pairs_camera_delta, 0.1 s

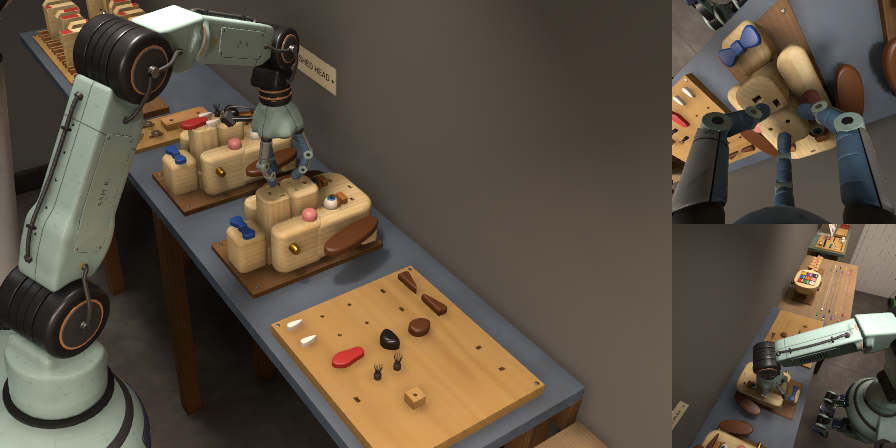R -105 -96 1476, 3 84 54, 49 -48 73, 37, tips 0 -27 147, 23 13 147, -23 13 146. Base. Camera 957, 2 -80 -59

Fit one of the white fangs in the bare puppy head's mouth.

position x=+0 y=+0 z=+0 grip=+3 thumb thumb_x=+0 thumb_y=-3 thumb_z=+1 index index_x=+2 index_y=+2 index_z=+1 middle middle_x=-3 middle_y=+1 middle_z=+1
